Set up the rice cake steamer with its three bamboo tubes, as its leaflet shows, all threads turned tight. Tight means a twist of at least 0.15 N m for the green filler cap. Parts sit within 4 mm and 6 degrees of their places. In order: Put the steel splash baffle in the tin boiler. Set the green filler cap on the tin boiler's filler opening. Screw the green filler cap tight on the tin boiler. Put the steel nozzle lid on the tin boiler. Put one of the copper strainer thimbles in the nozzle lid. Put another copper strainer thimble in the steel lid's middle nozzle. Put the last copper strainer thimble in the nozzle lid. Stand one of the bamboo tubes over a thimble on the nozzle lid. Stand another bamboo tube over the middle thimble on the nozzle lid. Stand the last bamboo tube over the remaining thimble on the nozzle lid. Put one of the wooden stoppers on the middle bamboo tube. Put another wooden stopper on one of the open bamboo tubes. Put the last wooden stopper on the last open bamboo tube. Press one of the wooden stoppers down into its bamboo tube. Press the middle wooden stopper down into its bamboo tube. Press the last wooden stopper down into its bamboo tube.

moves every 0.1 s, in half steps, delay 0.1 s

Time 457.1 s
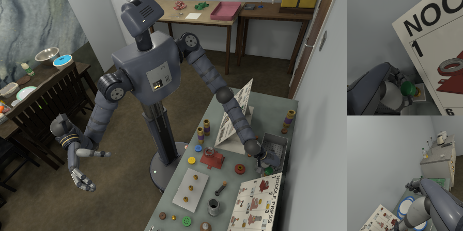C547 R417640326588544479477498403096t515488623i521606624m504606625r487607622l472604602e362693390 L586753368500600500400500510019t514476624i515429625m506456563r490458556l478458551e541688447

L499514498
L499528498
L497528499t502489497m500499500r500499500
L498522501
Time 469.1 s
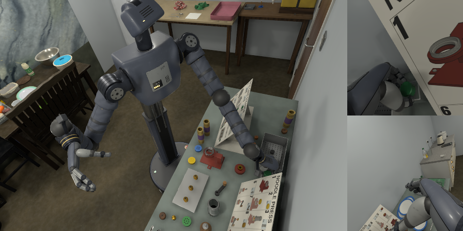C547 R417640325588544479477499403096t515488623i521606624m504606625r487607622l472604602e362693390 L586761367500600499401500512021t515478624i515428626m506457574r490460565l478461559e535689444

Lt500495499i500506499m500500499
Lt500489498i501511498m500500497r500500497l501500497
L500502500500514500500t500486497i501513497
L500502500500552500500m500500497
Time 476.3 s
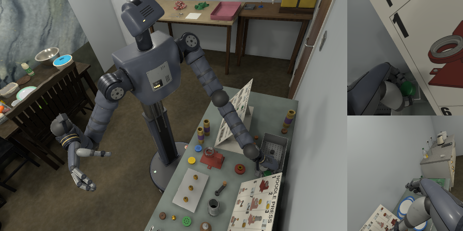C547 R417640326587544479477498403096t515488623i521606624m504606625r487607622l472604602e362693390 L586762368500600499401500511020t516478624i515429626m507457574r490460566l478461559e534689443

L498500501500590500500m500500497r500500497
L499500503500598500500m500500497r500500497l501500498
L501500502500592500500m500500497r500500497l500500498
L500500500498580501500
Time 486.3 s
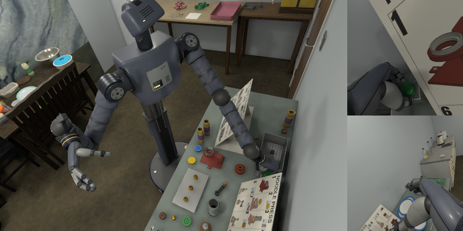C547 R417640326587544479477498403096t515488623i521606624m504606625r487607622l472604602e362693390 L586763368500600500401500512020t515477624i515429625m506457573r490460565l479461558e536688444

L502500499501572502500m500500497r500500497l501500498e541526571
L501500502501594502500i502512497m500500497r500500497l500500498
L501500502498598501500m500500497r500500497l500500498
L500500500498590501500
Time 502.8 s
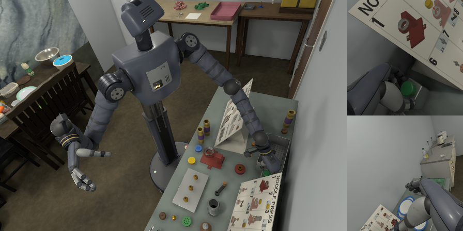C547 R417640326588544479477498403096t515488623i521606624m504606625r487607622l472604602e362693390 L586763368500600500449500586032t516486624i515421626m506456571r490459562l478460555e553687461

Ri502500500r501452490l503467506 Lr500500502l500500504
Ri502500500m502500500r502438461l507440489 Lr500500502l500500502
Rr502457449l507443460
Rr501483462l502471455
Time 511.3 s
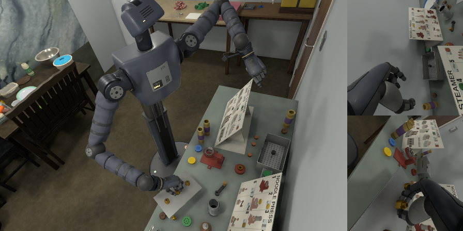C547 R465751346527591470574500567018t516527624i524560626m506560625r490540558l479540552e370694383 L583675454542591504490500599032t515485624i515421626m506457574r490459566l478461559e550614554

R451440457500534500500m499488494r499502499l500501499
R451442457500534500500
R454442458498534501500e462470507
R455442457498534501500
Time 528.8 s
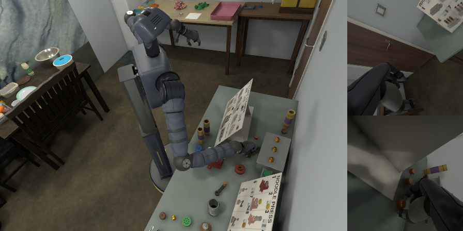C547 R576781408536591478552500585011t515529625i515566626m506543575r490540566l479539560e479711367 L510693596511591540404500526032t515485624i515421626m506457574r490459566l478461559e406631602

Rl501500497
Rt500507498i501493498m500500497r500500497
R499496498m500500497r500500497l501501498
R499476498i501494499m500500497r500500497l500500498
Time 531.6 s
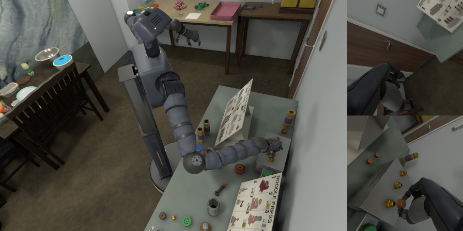C547 R595744385535591476555500583010t515530624i516565625m507545564r490542558l478541552e494683349 L510693596511591540404500526032t515485624i515421626m506457574r490459566l478461559e406631602

R502522499
R500520500
R500516500
R500510500
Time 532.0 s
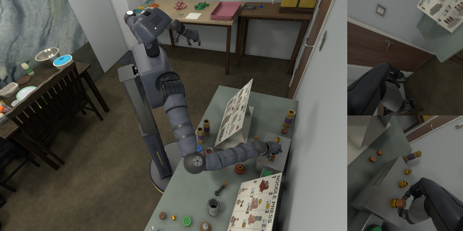C547 R595750384535591476555500583010t515530624i516565625m507545564r490542558l478541552e494686351 L510693596511591540404500526032t515485624i515421626m506457574r490459566l478461559e406631602

hold
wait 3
Rt501503499i500497499
R500498500t499500500i500499500
Rt500498500i500502500
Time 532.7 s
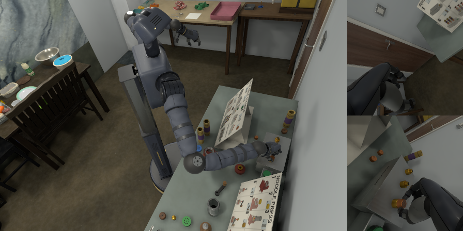C547 R595751384535591476555500583010t515530624i516565625m507545564r490542558l478541552e494687351 L510693596511591540404500526032t515485624i515421626m506457574r490459566l478461559e406631602

Rt500497500i500503500
Rt500496500i500504500
Rt500494500i500505500m500499502r500500502l500500502
Rm500499506r501498503
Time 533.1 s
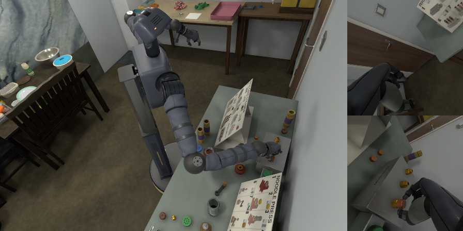C547 R595751384535591476555500583015t515527624i515568625m507545564r490542558l478541552e494687351 L510693596511591540404500526032t515485624i515421626m506457574r490459566l478461559e406631602

Rr500499506l501497503
R498496501m499500506l501498503
R495478504t500499500m499500505r500500504l500500503
R485460511500496500500l500500503
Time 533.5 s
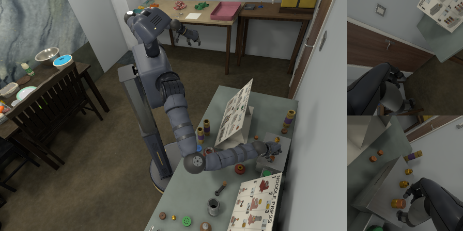C547 R595750385535591476555500583020t515523624i515572625m507543570r490540563l479539556e494687351 L510693596511591540404500526032t515485624i515421626m506457574r490459566l478461559e406631602

R463462533501486502500r500500502
R441478557501478502500t500499500
R436498570501472502500l501500501
R444516578502470504500
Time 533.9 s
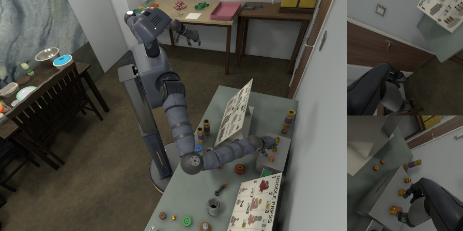C547 R588743392536591480547501588021t515522624i516572626m506543574r490540566l478539559e491681347 L510693596511591541404500526032t515485624i515421626m506457574r490459566l478461559e406631602

R469536579503470505500e514530516
R493552579503470505500e529556533
R514560575502470504500
R523564571502472504500
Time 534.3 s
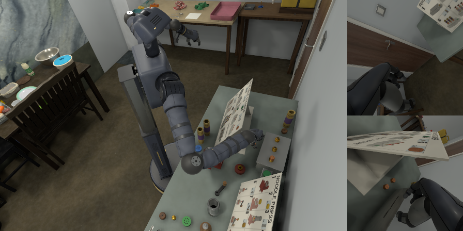C547 R580751409537592489526501597022t515521624i516572626m506543574r490540566l479539559e493687351 L510692596511591541404500526032t515485624i515421626m506457574r490459566l478461559e406631602

R526566565502474504500
R523564558502476504500
R516556539501482502500
R507544519502490499500
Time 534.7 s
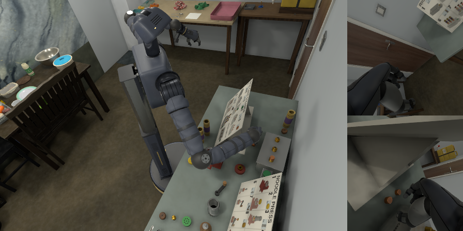C547 R585765424536593497506500600022t515521624i516572626m506543574r490540566l479539559e502702364 L510693596511591541404500526032t515485624i515421626m506457574r490459566l478461559e406631602

R502524504
hold
R499498498500500500500
hold
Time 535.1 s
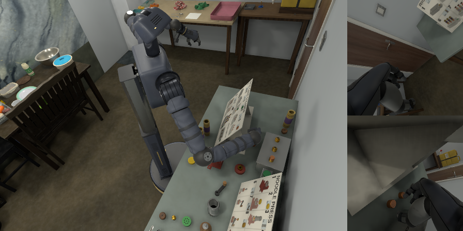C547 R586771426536593500501500600022t515521624i516572626m506543574r490540566l479539559e504705368 L510693596511591541404500526032t515485624i515421626m506457574r490459566l478461559e406631602

R501502502t500503500i499497500
R500518500t501504499i500496499
R500534500t500502500i499498500
R500538500t500503500i500496500
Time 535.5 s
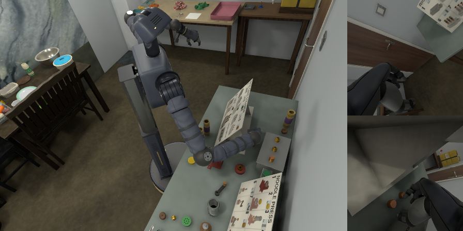C547 R586773426536593500501500600019t515524624i515570625m506543574r490540566l479539559e504706369 L510693596511591540404500526032t515485624i515421626m506457574r490459566l478461559e406631602

R502534499t500501500i500498500
R500526500t500503500i500495500
R499516498t500503500i500495500
R499508498
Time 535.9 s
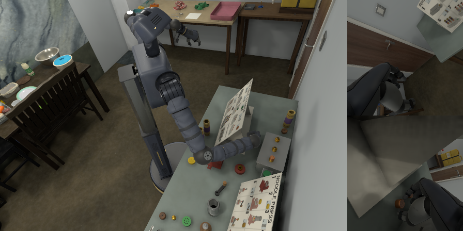C547 R586780426536593500501500600015t515526624i515567625m506543574r490540566l479539559e504709372 L510693596511591540404500526032t515485624i515421626m506457574r490459566l478461559e406631602

Rt500503501i500495500
Rt500501500i500498499
Rt501505499i501494498m500500499r500500499l500500499
Rt501506498i501493498m500500497r500500497l500500497
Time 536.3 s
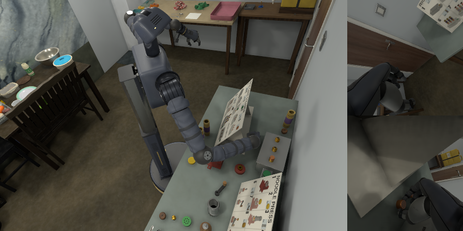C547 R586781426536593500501500600011t515528625i515564626m506543574r490540566l479539559e504709372 L510693596511591540404500526032t515485624i515421626m506457574r490459566l478461559e406631602

Rt501508498
Rm500500497r500500497l501500497
Ri501493498m500500497r500500497
R500496500m500500497l500501498
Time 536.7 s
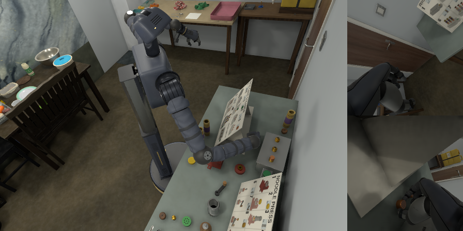C547 R586781426536593500501500600010t515528624i516563625m506543571r490540563l479539556e504709372 L510693596511591540404500526032t515485624i515421626m506457574r490459566l478461559e406631602

R500478500m500500497r500500497l500500498
R500454496500502500500
R498432481500506500500m500500497r500501498l500501498
R494418469500510500500
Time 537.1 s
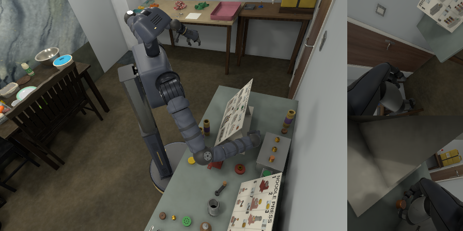C547 R586776426536593499502500600010t515528624i516563625m506544567r490540560l479540554e503707370 L510693596511591540404500526032t515485624i515421626m506457574r490459566l478461559e406631602

R494414463500514500500
R492414460500514500500m500501499r500501499
R494416459501514502500
R496416458501516502500
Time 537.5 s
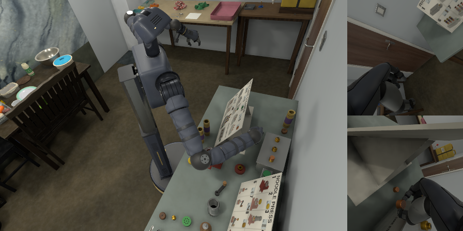C547 R585757418536593496511500599010t515528624i516563625m506544565r490541558l478541552e500696358 L510693596511591540404500526032t515485624i515421626m506457574r490459566l478461559e406631602

R501418455500518500500
R512424455500518500500
R537444456500518500500
R563472461500520500500
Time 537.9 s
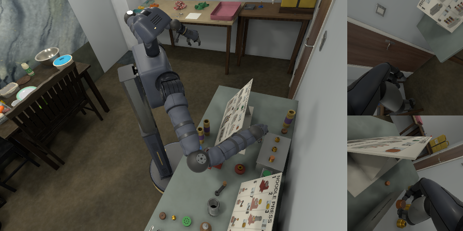C547 R585740408535593492524500597011t515528624i516563625m506545565r490542558l478541552e498681350 L510693596511591540404500526032t515485624i515421626m506457574r490459566l478461559e406631602

R580504469500520500500
R579526480500516500500
R555534490498510501500
R527532496497506499500
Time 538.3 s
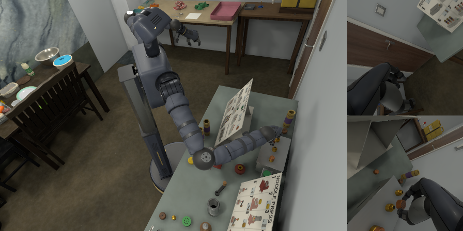C547 R601739401533593487537499593011t515528624i516563625m506545565r490542558l478541552e505686355 L510693596511591541404500526032t515485624i515421626m506457574r490459566l478461559e406631602

R509520500499504498500
R500506500
hold
hold
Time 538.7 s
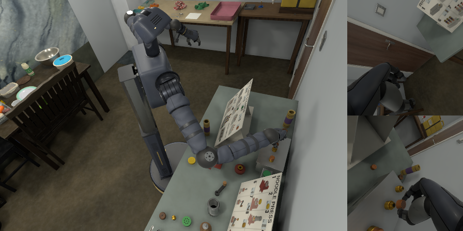C547 R604743401533593486540500591011t515528624i516563625m506545565r490542558l478541552e507690358 L510693596511591541404500526032t515485624i515421626m506457574r490459566l478461559e406631602

R501514497
R501526497497500499500
R501528497
R501520497
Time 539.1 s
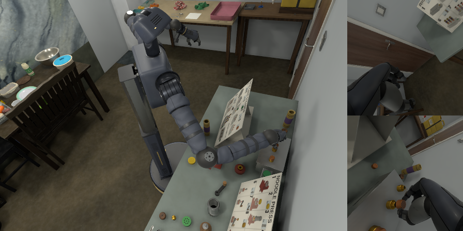C547 R604746400533593485540501591011t515528624i516563625m506545565r490542558l478541552e507691359 L510693596511591540404500526032t515485624i515421626m506457574r490459566l478461559e406631602

R500518500
R498520501
hold
hold
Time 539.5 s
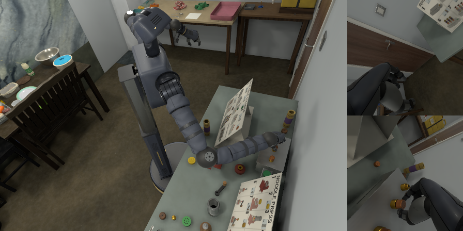C547 R604750400533593485540501591011t515528624i516563625m506545565r490542558l478541552e507693360 L510693596511591540404500526032t515485624i515421626m506457574r490459566l478461559e406631602

R500502500i500494499r500501499
hold
Rt501505499i500496499
R500500500t500502500i500498500r500499500
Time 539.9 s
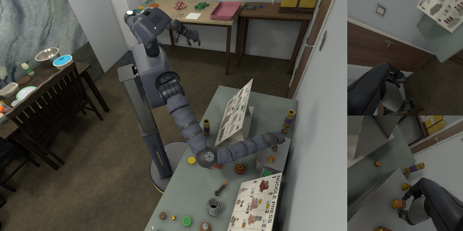C547 R604751400533593484540501591011t515528624i515563626m506545565r490542557l478541552e507694360 L510693596511591540404500526032t515485624i515421626m506457574r490459566l478461559e406631602

R500498500t500499500i501500500
Rt500498500i501502500
Rt500497500i500503499
Rt500496500i500504500
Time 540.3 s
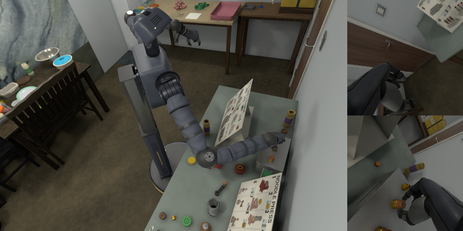C547 R604750400533593484540501591013t515527624i516564626m506545565r490541558l478541552e507693360 L510693596511591540404500526032t515485624i515421626m506457574r490459566l478461559e406631602

Rt500496500i499506500m500499503r500499504l500499503
Rm500498504l500499504
Ri499504500m500500506l500499503
R500496500i500502500r500500502l500500502
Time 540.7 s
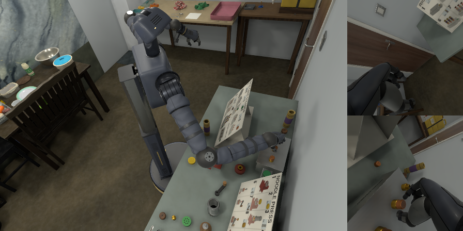C547 R604750400533593484540501591019t515523624i515570626m506543567r490540561l478540555e507693360 L510693596511591540404500526032t515485624i515421626m506457574r490459566l478461559e406631602

R496476502500498500500m500501504r500500502l500500502
R490456507500494500500
R471454523499482498500m500500502r500500502l500500502
R452462538501472497500t500499500m500500502r500500502
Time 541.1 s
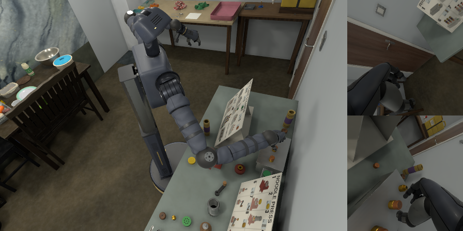C547 R603746401534593485539501592021t515522624i515572626m506544572r490540563l478540557e507691358 L510693596511591541404500526032t515485624i515421626m506457574r490459566l478461559e406631602

R443474547501466497500r500500502l501500501
R445488548501466497500r500500502l501499501
R455512550501466497500
R468534553501468497500
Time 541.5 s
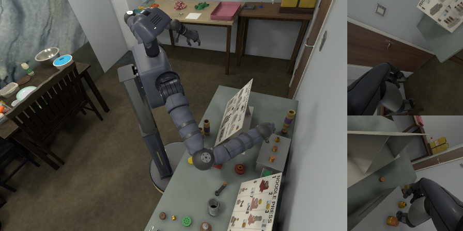C547 R592740410538592494516500599022t515522624i515572626m506544574r490540565l479540559e503686354 L510693596511591540404500526032t515485624i515421626m506457574r490459566l478461559e406631602

R479552550501474497500
R490564545501478497500
R498568543500480500500
R503564543500482500500
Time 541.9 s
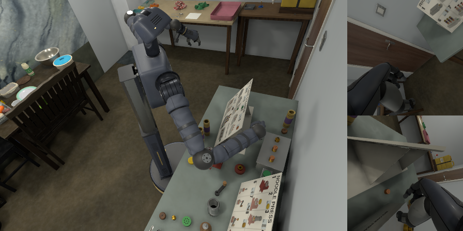C547 R587750422541591502495500600022t515521624i515572626m506544574r490540566l479539559e504694359 L510693596511591540404500526032t515485624i515421626m506457574r490459566l478461559e406631602

R507556539499486498500
R511548537501488497500
R515542537501488497500
R520540537499488498500
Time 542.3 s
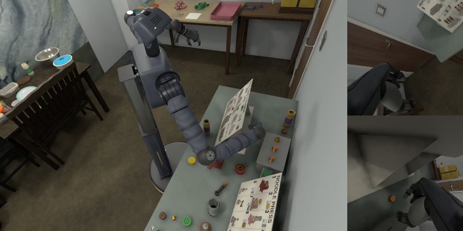C547 R589763431541591507483500599022t515521624i515572626m506544574r490540566l479539559e508704368 L510693596511591540404500526032t515485624i515421626m506457574r490459566l478461559e406631602

R521534534500490500500
R517528527500492500500
R510516515
hold
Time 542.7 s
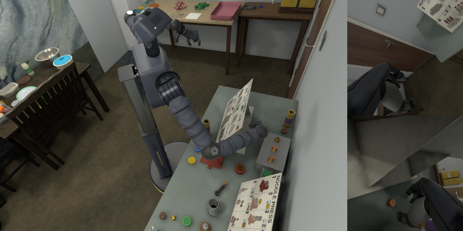C547 R593771438541591510475500597022t515521624i515572626m506544574r490540566l479539559e513709378 L510693596511591540404500526032t515485624i515421626m506457574r490459566l478461559e406631602

hold
hold
hold
R500518500t501502500i500497500
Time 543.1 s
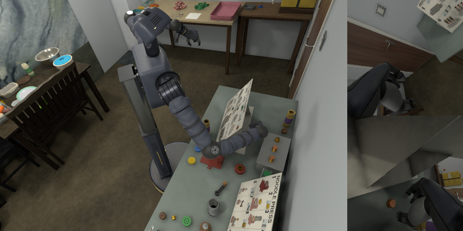C547 R593771439541591510475500597022t515521624i515572626m506544574r490540566l479539559e514709379 L510693596511591541404500526032t515485624i515421626m506457574r490459566l478461559e406631602

R502534499t501507499i501493499m500500498r500500498l500500498
R500538500t500502500i500498500m500500501r499500500l500501500
R500534500t500505499i500495499m500500499r500500499l500500499
R500526500t499503500i499497500m500500501r500500501l500500501
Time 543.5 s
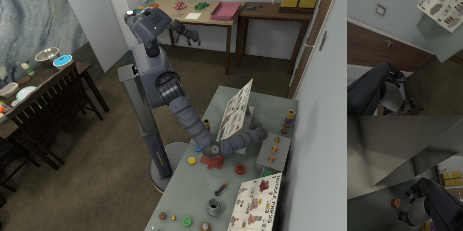C547 R593777439541591510475500597015t515526624i516568625m506544573r490540565l479539558e514711381 L510693596511591540404500526032t515485624i515421626m506457574r490459566l478461559e406631602

R500518500
Rt500502501i500497501
Rt500503500i500496500
Rt500501500i500495500
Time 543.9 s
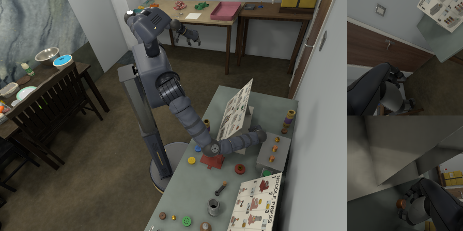C547 R593781439541591510475500597012t515528624i515565626m506544574r490540566l479539559e514712383 L510693596511591540404500526032t515485624i515421626m506457574r490459566l478461559e406631602

Rt500503499i500496499
Rt501507498i501493498m500500497r500500497l500500498
Rl501500497
Rt501509498i501493498m500500497r500500497
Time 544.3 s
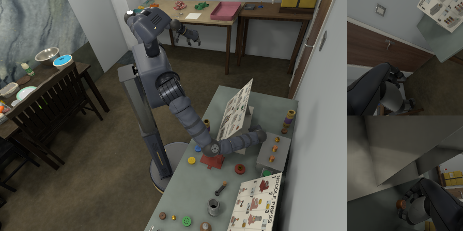C547 R593781439541591510475500597011t515528624i515563626m506544573r490540565l478539559e514712383 L510693596511591540404500526032t515485624i515421626m506457574r490459566l478461559e406631602

Rm500500497r500500497l501501497
R499496498m500500497r500500497
R498474496t501507499m500500497r500500497l500500498
R495450489500504500500m500500497r500501497l500500498
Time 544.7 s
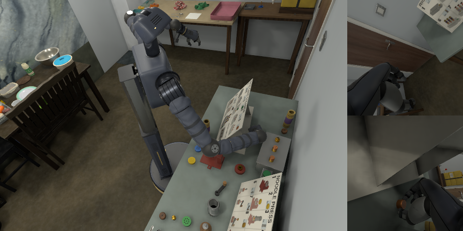C547 R593781439541591510475500597010t515529624i515563625m506544569r490540561l479540555e514712383 L510693596511591540404500526032t515485624i515421626m506457574r490459566l478461559e406631602

R487432468500508500500
R479422450500514500500t501508498m500500497
R471420439500516500500r499501499l500501499
R469424435500516500500
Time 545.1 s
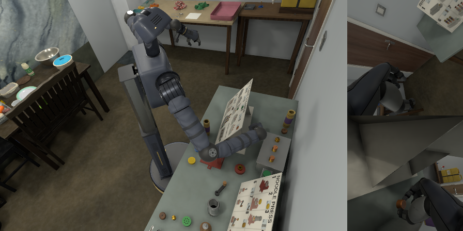C547 R591767432542591508481500598010t515529624i515563625m507544566r491541558l479540553e509706372 L510693596511591540404500526032t515485624i515421626m506457574r490459566l478461559e406631602

R473426433501518502500
R478426435501520502500
R499426443500522500500
R527432454500524500500
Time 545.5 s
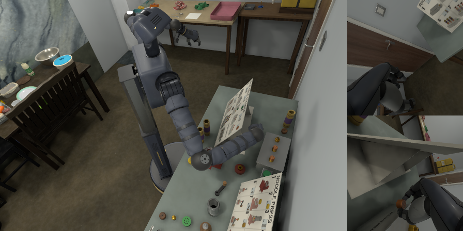C547 R585750417542591502495500600010t515529624i515563625m507544565r490542558l478541553e500692356 L510693596511591540404500526032t515485624i515421626m506457574r490459566l478461559e406631602

R563454479500524500500
R592478503500522500500
R602496518500520500500
R596504521500518500500
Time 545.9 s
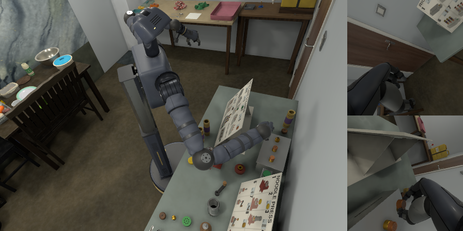C547 R597740412542591495513500599010t515529624i515563625m507544565r490542558l478541553e506690357 L510692596511591541404500526032t515485624i515421626m506457574r490459566l478461559e406631602

R568514518500514500500
R536522512499508498500
R512518503
hold
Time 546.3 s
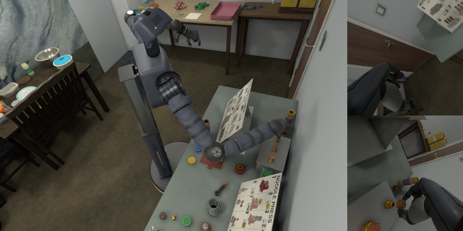C547 R612742415541591491523500597010t515529624i515563625m507544565r490542558l478541553e516696368 L510693596511591540404500526032t515485624i515421626m506457574r490459566l478461559e406631602

hold
hold
R502514499497502499500
R502526499
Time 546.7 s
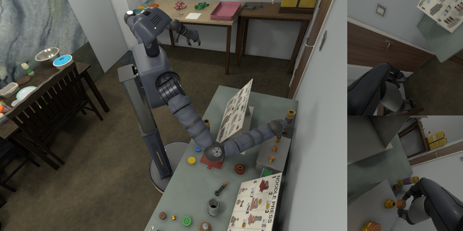C547 R613743415541591490523500597010t515529624i515563625m507544565r490542558l478541553e516697368 L510693596511591541404500526032t515485624i515421626m506457574r490459566l478461559e406631602

R500528500498500501500
R498522501
R500518500
R499518498
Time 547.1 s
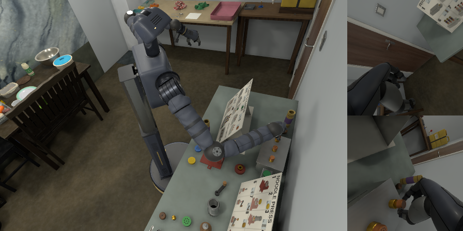C547 R613748415541590489524501597010t515529624i515563625m507544565r490542558l478541553e516698369 L510693596511591540404500526032t515485624i515421626m506457574r490459566l478461559e406631602

R500510500t499507498m500501500r500501499
hold
hold
hold
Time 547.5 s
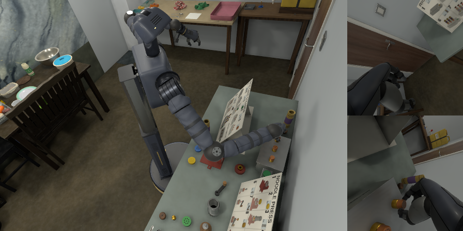C547 R613751415541590489524501597010t514529624i515563625m507545564r490542557l478541552e516699370 L510693596511591540404500526032t515485624i515421626m506457574r490459566l478461559e406631602

Rt501508498
Rt501506499i501495499
Rt500502500i500498500
R500498500t500499500i500501500
Rt500498500i500502500
Rt500497500i500503500
Rt500496500i500504500
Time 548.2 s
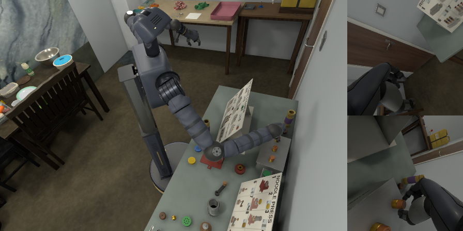C547 R613751415541590489524501597013t513527624i515565626m507545565r490542557l478541552e516699370 L510693596511591540404500526032t515485624i515421626m506457574r490459566l478461559e406631602

Rt501495500i500506500m500500502r500499504l500499502
Rm500499507l501498503
Rm500499508l500499505
R500496500t501499500r500500502
